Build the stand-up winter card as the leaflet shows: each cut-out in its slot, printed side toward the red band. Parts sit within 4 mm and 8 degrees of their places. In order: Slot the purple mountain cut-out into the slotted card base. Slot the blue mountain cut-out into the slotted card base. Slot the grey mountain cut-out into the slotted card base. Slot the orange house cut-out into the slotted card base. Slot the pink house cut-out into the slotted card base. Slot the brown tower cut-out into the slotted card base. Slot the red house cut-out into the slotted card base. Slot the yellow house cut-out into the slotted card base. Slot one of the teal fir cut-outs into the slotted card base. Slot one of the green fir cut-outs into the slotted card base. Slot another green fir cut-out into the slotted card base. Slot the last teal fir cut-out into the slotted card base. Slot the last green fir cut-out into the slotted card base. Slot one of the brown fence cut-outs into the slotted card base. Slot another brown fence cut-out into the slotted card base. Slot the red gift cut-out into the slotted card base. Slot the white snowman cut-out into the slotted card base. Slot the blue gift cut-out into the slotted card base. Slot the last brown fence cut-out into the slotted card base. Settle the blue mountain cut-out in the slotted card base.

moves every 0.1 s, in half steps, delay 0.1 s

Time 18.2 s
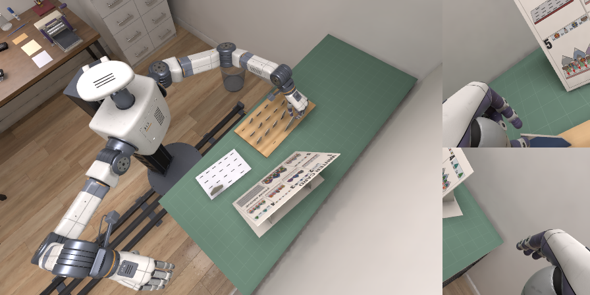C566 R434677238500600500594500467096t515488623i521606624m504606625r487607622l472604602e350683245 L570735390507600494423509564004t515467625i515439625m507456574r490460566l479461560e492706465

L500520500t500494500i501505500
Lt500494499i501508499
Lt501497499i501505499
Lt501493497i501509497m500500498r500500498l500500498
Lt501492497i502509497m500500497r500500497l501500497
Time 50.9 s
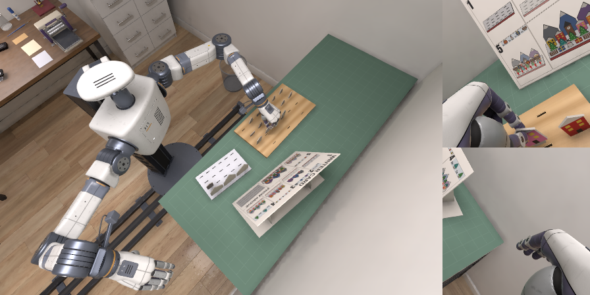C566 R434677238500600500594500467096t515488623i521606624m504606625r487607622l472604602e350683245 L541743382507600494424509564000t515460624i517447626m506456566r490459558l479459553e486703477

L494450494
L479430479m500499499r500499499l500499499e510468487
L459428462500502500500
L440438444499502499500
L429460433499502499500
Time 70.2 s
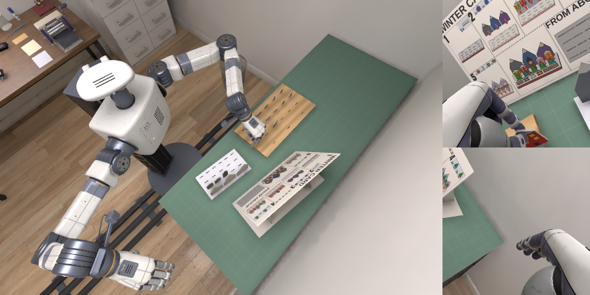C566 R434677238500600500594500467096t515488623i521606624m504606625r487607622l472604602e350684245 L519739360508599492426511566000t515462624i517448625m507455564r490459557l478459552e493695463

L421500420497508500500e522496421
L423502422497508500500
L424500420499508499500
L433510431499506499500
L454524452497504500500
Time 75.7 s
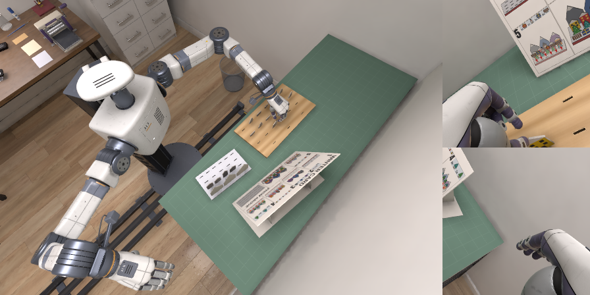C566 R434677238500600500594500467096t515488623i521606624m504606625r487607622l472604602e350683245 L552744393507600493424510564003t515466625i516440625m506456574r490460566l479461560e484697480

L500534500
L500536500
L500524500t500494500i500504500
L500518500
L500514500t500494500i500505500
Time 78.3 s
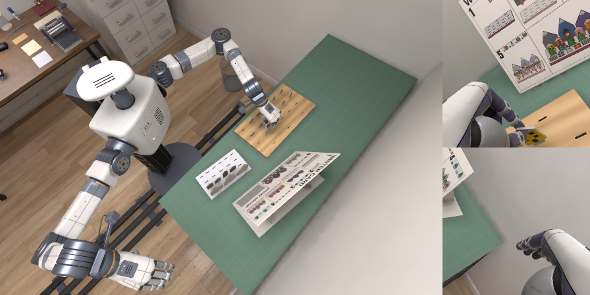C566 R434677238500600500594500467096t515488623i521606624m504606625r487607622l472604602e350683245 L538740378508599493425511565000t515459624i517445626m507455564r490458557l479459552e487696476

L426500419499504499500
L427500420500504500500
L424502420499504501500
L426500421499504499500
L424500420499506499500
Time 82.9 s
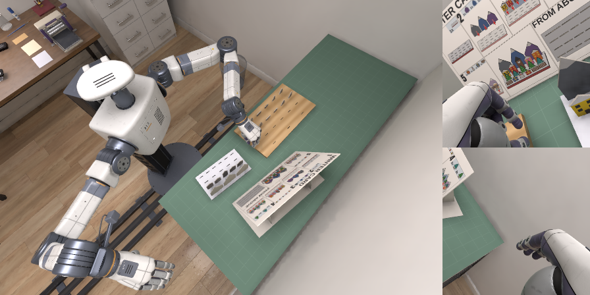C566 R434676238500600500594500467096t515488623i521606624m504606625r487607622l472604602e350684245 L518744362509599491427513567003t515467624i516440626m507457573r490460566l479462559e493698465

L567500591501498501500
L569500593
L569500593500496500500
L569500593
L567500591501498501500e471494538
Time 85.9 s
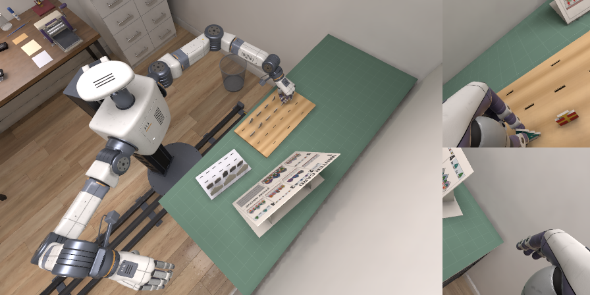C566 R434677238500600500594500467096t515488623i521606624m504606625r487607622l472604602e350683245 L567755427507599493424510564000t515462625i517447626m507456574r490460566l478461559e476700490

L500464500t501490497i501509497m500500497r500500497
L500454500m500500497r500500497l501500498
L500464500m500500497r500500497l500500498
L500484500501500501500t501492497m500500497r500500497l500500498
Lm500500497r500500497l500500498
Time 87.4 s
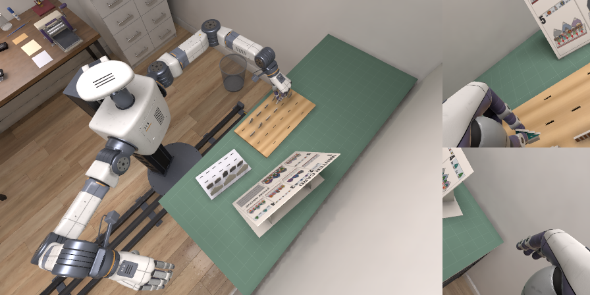C566 R434676238500600500594500467096t515488623i521606624m504606625r487607622l472604602e350683245 L554734414507600494424510564000t515461624i516448626m507455564r490458557l478459552e475694491

L416502415499504501500e506494494
L416500415
L416502415499504501500
L414500413
L416500415
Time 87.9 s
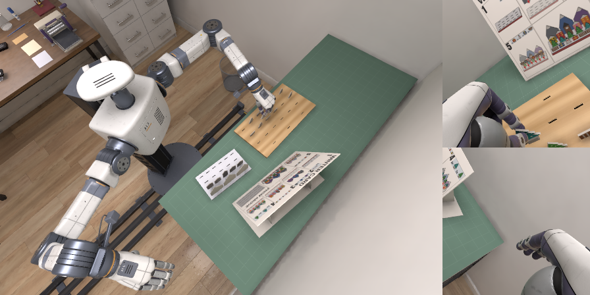C566 R434676238500600500594500467096t515488623i521606624m504606625r487607622l472604602e350683245 L533734393507599493426510567000t515461624i516448626m507455564r490458557l478459552e477693489

L414500413500504500500e536492454
L416502415e539492449
L414500413499504501500e542488437
L414502413e545490426
L417500413500504500500
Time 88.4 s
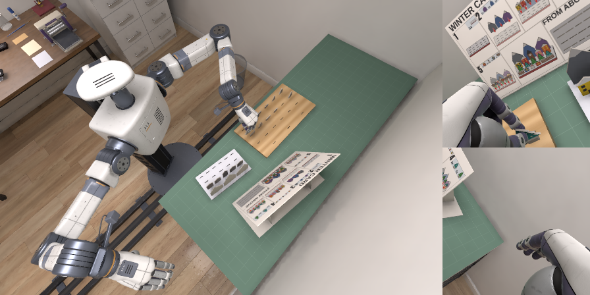C566 R434677238500600500594500467096t515488623i521606624m504606625r487607622l472604602e350684245 L512734372507599492428510568000t515461624i516448626m507455564r490458557l478459552e486691478

L416500415
L414500413500504500500
L416500415e536492389
L414500413e530488381
L416500415499502499500e521486378
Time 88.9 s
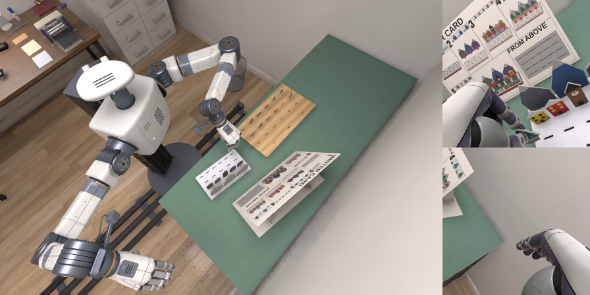C566 R434677238500600500594500467096t515488623i521606624m504606625r487607622l472604602e350683245 L491734350507599492429511570000t515461624i516448626m507455564r490458557l478459552e496689454

L416500415499504499500e513492375
L416502415e503490371
L416506415499504501500
L420522419
L429546427
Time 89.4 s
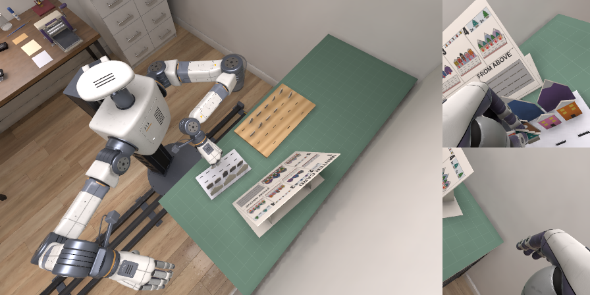C566 R434677238500600500594500467096t515488623i521606624m504606625r487607622l472604602e350683245 L470735329507599491431511572000t515461624i516448626m507455564r490458557l478459552e499687423

L449566447500502500500
L470572471e488538452
L490558490e494526480
Le499514496
L500508500
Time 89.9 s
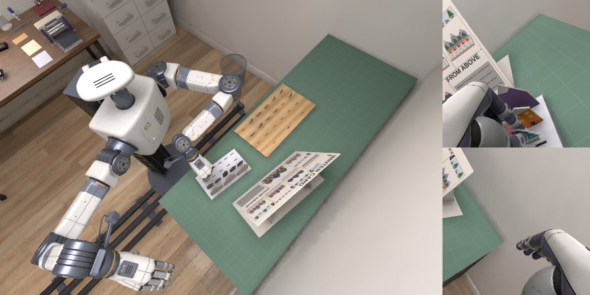C566 R434677238500600500594500467096t515488623i521606624m504606625r487607622l472604602e350683245 L461749320507599491432511572000t515461624i516448626m507455564r490458557l478459552e495694405

hold
hold
L499510501499498499500t502491497r500499500
L497520500
L497522500
L500514500
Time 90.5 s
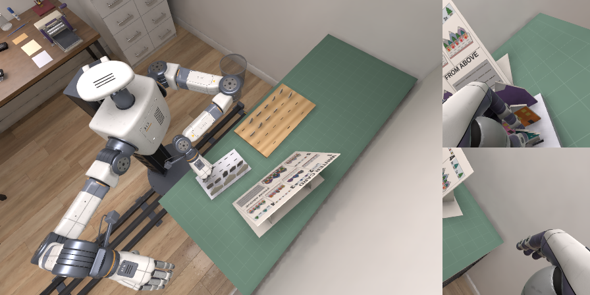C566 R434676238500600500594500467096t515488623i521606624m504606625r487607622l472604602e350683245 L460751320507599490431512572000t515461624i516448626m507455564r490457557l478459552e495697405

L503510500
L506512500
L504514499
L500514500
L497510500
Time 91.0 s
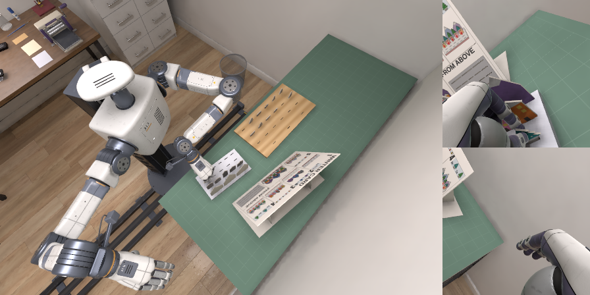C566 R434677238500600500594500467096t515488623i521606624m504606625r487607622l472604602e350683245 L461755320508599490431512572000t515461624i516448626m507455564r490457557l478459552e495699405

hold
hold
L500502500493498496500
L499502501489498492500t501493498i501506498
L499504501490500493500t500498499i500502499
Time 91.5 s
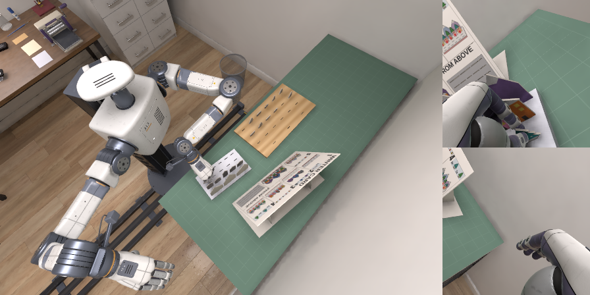C566 R434677238500600500594500467096t515488623i521606624m504606625r487607622l472604602e350683245 L461756320508599489431514571000t515461624i516448626m507455564r490457557l478459552e495700405

L499504501t500501500i500499500
Lt500504500i499497500
Lt500505500i499495500
Lt500507500i499492499m500499503r500500503l500501502
Lt500503500i499494499m500499504r500500504l500502505
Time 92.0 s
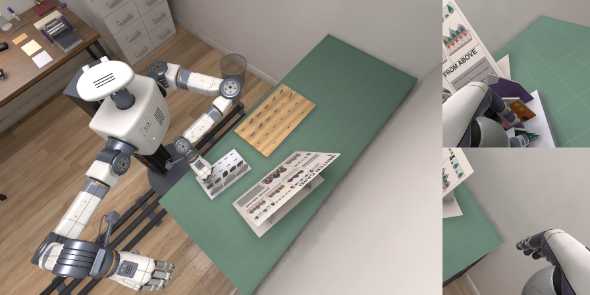C566 R434677238500600500594500467096t515488623i521606624m504606625r487607622l472604602e350683245 L461756320511598485432519570000t515464624i516445626m507455564r490457557l478459552e495701405

Li500497500m500500505r500501504
L501486501m499502506r500502506e501484501
L504460504r500502504l501500502e503466506
L517436517m500501504r500502503
L539430541m500500502r500500502l501500502
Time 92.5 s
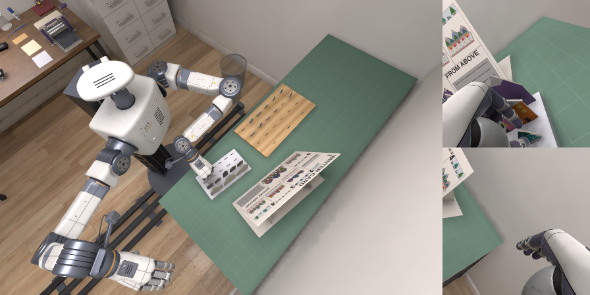C566 R434677238500600500594500467096t515488623i521606624m504606625r487607622l472604602e350683245 L461753320511598484432519570004t515467624i516439626m506456571r490459564l478461557e495698405

L560446562501498501500m500500502l500500502
L576470577r500500501e517478617
L581490583501498501500e508484626
L583498584503498500500
L583500584
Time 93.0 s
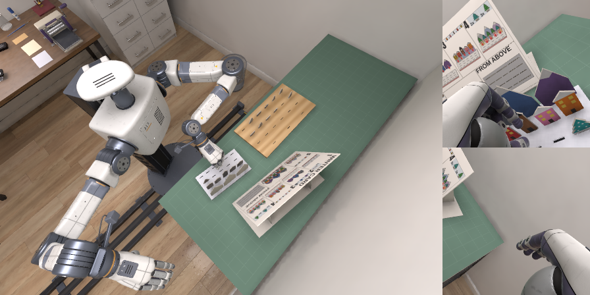C566 R434677238500600500594500467096t515488623i521606624m504606625r487607622l472604602e350684245 L476742335511598485431518570004t515467624i516440626m506457574r490460566l479461559e499691429

L583500584501498501500
L584500585503496503500e474498626
L584500585e466494618
L586498584e459492605
L583500584501498501500
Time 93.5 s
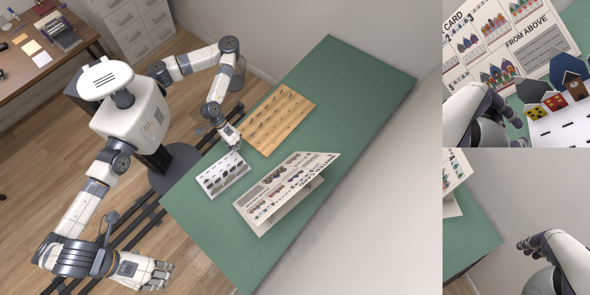C566 R434676238500600500594500467096t515488623i521606624m504606625r487607622l472604602e350683245 L496742356510599487429516569004t515467624i516440626m506457574r490460566l479461559e494690460

L583498584
L584500585503496500500
L583500584
L584500583501498501500
L584500583501498501500e462498547
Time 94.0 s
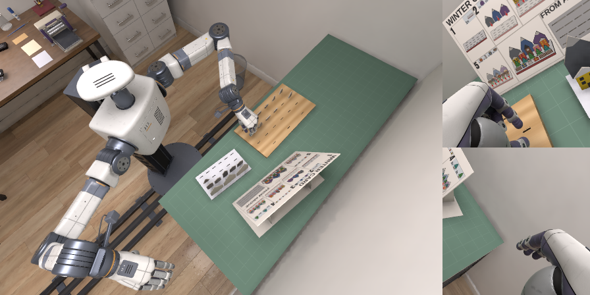C566 R434676238500600500594500467096t515488623i521606624m504606625r487607622l472604602e350684245 L517742377510599489428515567004t515467624i516440626m506457574r490460566l479461559e483691481

L584500585e466494537
L583500584503498500500
L583500584501496501500
L583498584501496501500
L583500584
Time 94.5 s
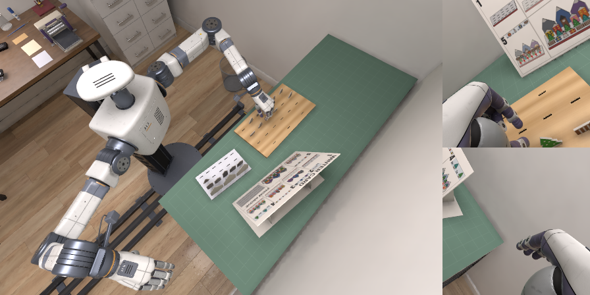C566 R434677238500600500594500467096t515488623i521606624m504606625r487607622l472604602e350684245 L537742397509599490426513566004t515467624i516440626m506457574r490460566l479461559e475691491

L584500585503498500500
L583500584503498500500
L583500584503498500500e507500493
L584500583503498500500e513498487
L584498583503498500500
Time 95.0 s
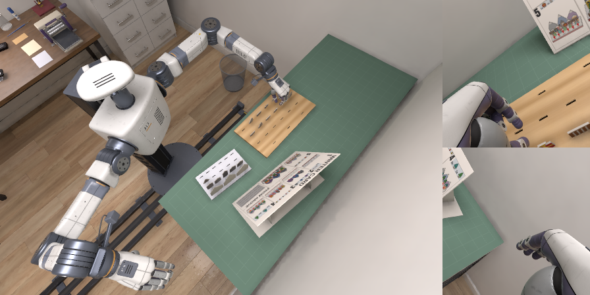C566 R434677238500600500594500467096t515488623i521606624m504606625r487607622l472604602e350683245 L558742418508599492425511565004t515467624i516440626m506457574r490460566l479461559e474692492

L583500584501498501500
L573508574501498501500
L553518555
L533520532
L514512514
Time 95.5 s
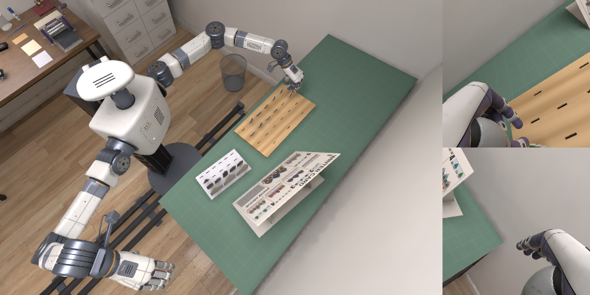C566 R434677238500600500594500467096t515488623i521606624m504606625r487607622l472604602e350683245 L576743437507600493424510564004t515467624i516440626m506457574r490460566l479461559e480695486

hold
hold
hold
L500518500
L500536500
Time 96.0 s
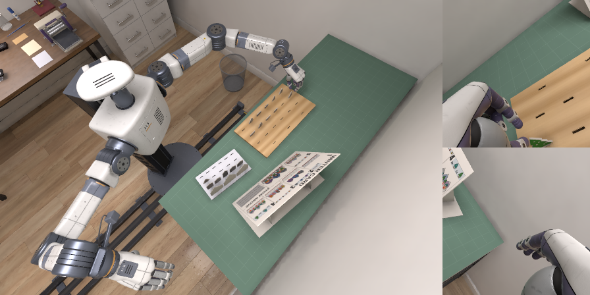C566 R434677238500600500594500467096t515488623i521606624m504606625r487607622l472604602e350683245 L578745439507600493424510564004t515467624i516440626m506457574r490460566l479461559e481695485

L500544500
L500536500t500496500i500505500
L500526500
L500516500t500496500i500506500
Lt501496500i501506500
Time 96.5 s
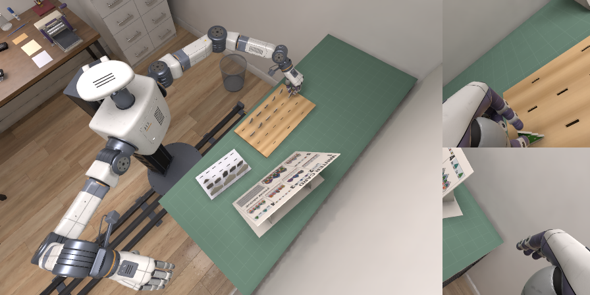C566 R434677238500600500594500467096t515488623i521606624m504606625r487607622l472604602e350683245 L578753439507600493424510564000t515465624i516443626m506457574r490460566l479461559e481699485

Lt500496500
Li501504499
Lt500499499i500505498
L500492500t501494498i501508497m500500498r500500498l500500499
L500482500t501493497i501509497m500500497r500500497l501500497e497484503
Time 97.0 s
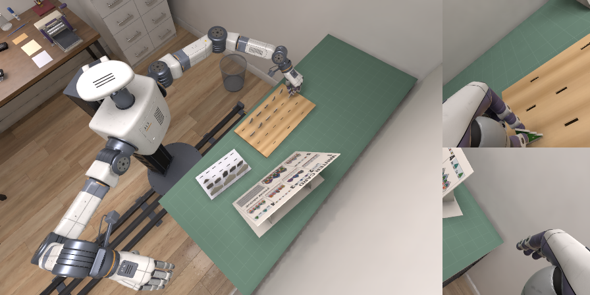C566 R434677238500600500594500467096t515488623i521606624m504606625r487607622l472604602e350683245 L578754439507600493424510564000t515462625i517447626m506457574r490460566l479461559e481699485

L500464500m500500497
L500454500t501492498i501507498m500500497r500500497
L500464500m500500497r500500497l501500498
L500484500m500500497l500500498
Lm500500497r500500497l500500498
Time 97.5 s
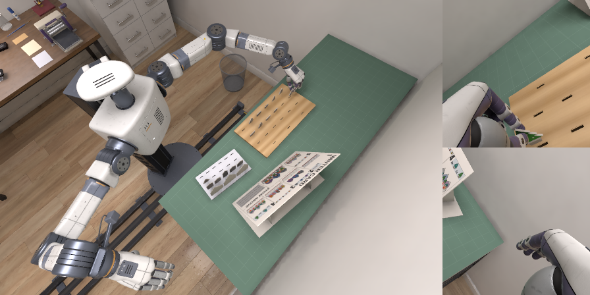C566 R434677238500600500594500467096t515488623i521606624m504606625r487607622l472604602e350683245 L578746439507600493424510564000t515462624i516448626m506457570r490460562l479461556e481695485

L500500500i501508497m500500497l500500498
hold
L499486499m500500497r500499498l500499498
L497460497
L484440482
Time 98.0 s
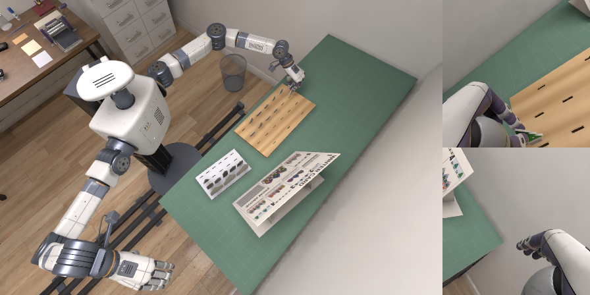C566 R434677238500600500594500467096t515488623i521606624m504606625r487607622l472604602e350683245 L578744439507600493424510564000t515462624i517448626m506456565r491460558l479460553e480695485

L461434462m500499499r499499499l500499499
L441446440
L427468426500502500500
L421490417500504500500r500498499l500499500e482488519
L421500417e486488514
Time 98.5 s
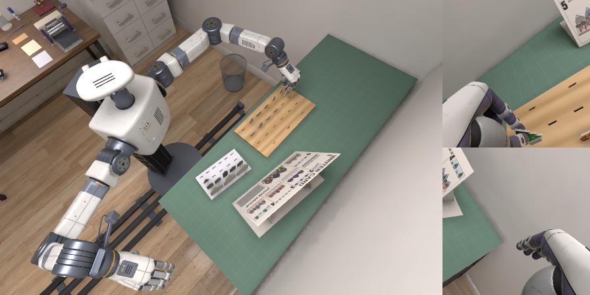C566 R434677238500600500594500467096t515488623i521606624m504606625r487607622l472604602e350683245 L566732426508599493424510564000t515462624i517448626m506456564r490459557l478459552e476690489

L421500417e490486507
L420500416499502501500
L419500414499504501500
L420500416
L420502416500504500500
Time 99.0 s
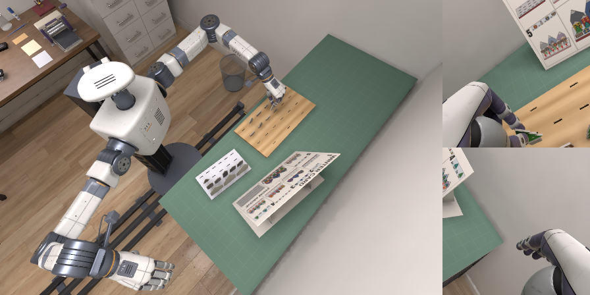C566 R434676238500600500594500467096t515488623i521606624m504606625r487607622l472604602e350683246 L546732405507599493426510566000t515462624i517448626m506456564r490457556l478458552e474688491

L420500416
L420500416
L420500416499502501500e528484466
L419502417499504501500e531482460
L420500419e535484450
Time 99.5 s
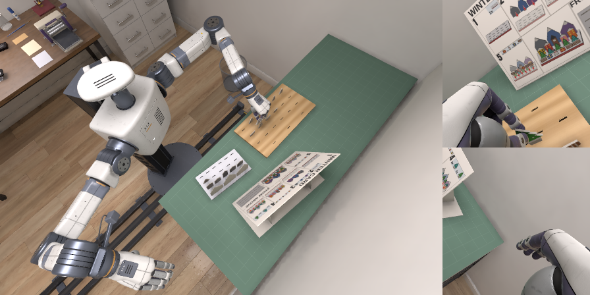C566 R434676238500600500594500467096t515488623i521606624m504606625r487607622l472604602e350683246 L526732385507599492427511568000t515462624i517448626m506456564r490457556l478458552e479686485

L420502416e539486440
L420502416499504501500e539484435
L420500416
L421500417
L420500416500502500500
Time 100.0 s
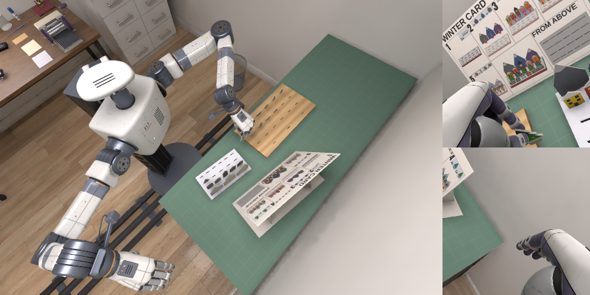C566 R434676238500600500594500467096t515488623i521606624m504606625r487607622l472604602e350683245 L506733364507599492429511569000t515462624i517448626m506456564r490457556l478458552e488682471

L420500416500504500500t502492497i501507498e533482398
L420500416e527480392
L420500416e522482384
L419502417499502499500e516488384
L420506419e507492378
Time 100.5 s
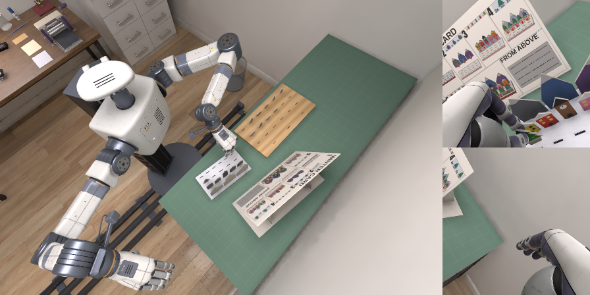C566 R434676238500600500594500467096t515488623i521606624m504606625r487607622l472604602e350683245 L486733343507599492430511571000t515462624i517448626m506456564r490457556l478458552e496678446

L427522423500504500500e502504384
L434546430e499522393
L451566450e499536418
L473572473e502546452
L491554492e503532480
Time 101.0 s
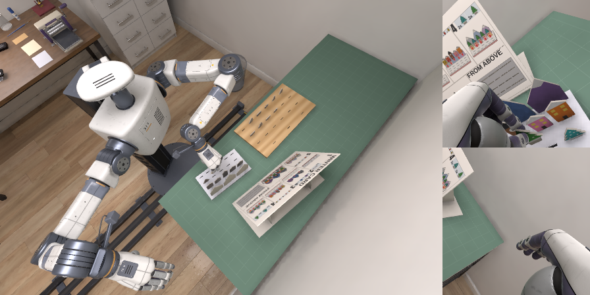C566 R434677238500600500594500467096t515488623i521606624m504606625r487607622l472604602e350683245 L471742327507599492431511572000t515462624i517448626m506456564r490457556l478458552e497681418

L499530499
L500508500
hold
hold
L500510500500502500500
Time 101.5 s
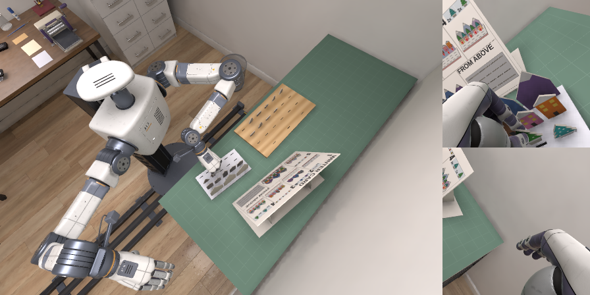C566 R434677238500600500594500467096t515488623i521606624m504606625r487607622l472604602e350683245 L470748326507599491431511572000t515462624i517448626m506456564r490457556l478458552e497685415

L499520501501504501500
L499520501
L500514500
L504512499
L506512500
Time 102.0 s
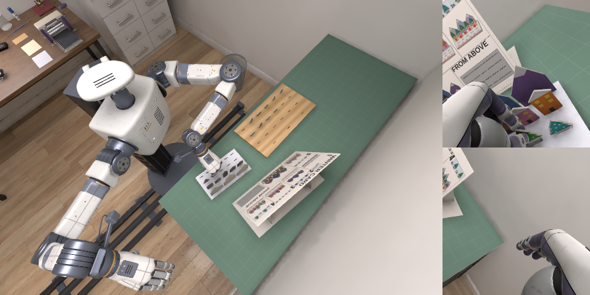C566 R434677238500600500594500467096t515488623i521606624m504606625r487607622l472604602e350683245 L470752326506599492433510573000t515462624i517448626m506456564r490457556l478458552e497687416

L504514501
L500514500
hold
L499504499
hold
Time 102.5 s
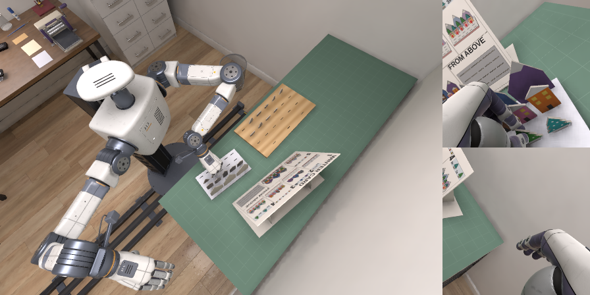C566 R434677238500600500594500467096t515488623i521606624m504606625r487607622l472604602e350683245 L470754326506599492433510573000t515462624i517449626m506456564r490457556l478458552e498689415

hold
L499502501496500499500
L499502501494500497500t501494498i501504498
L499502501494500497500t500498500i500501500
L500504500t500501500i500499500
Lt500503500i499496501
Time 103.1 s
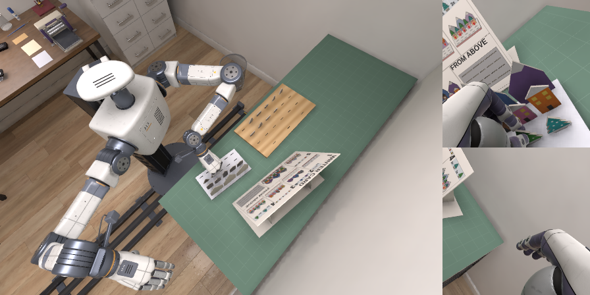C566 R434676238500600500594500467096t515488623i521606624m504606625r487607622l472604602e350683245 L470754327508599489433514573000t515463624i517449625m506456564r490457556l478458552e498690416

Lt500504499i499494500
Lt500506500i498488500m500501505r500501502l500502503
Lt500504500i499490499m500501507r500503504l500501503
Lt500500501i499494499m500501507r500502506l501502505
L500500500t500498500m500501504r500501503
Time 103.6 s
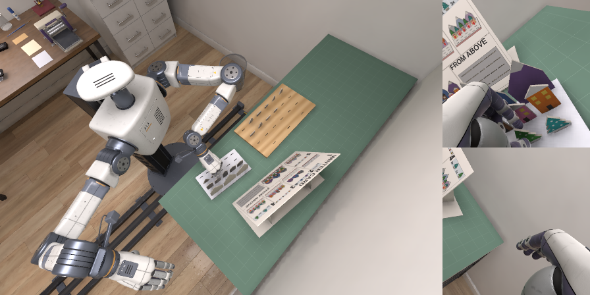C566 R434677238500600500594500467096t515488623i521606624m504606625r487607622l472604602e350683245 L470755326508599489433514573006t515469624i516440625m506457569r490459559l478460554e498691416

Lm500500502r500500502l500500503
L501486501m500500502r500500502l500500502
L504462504i500501500m500500502r500499503e499468510
L517442517m500500502r500500502l501501502
L537438539501498499500r500500502
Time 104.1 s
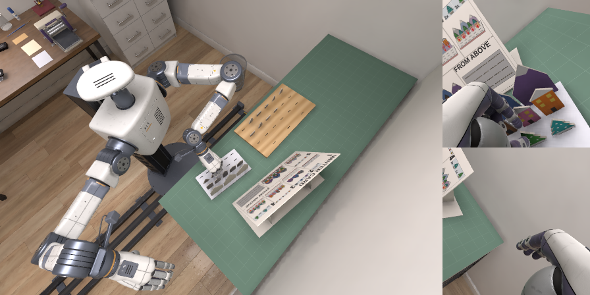C566 R434677238500600500594500467096t515488623i521606624m504606625r487607622l472604602e350683245 L471750327508599488433514573003t515467624i515439626m506457573r490459564l478460558e498688417

L557452562503496500500m500499501
L571474576501494501500e501484610
L577494581r500500501e494492617
L576500583501496501500
L576500583503496500500
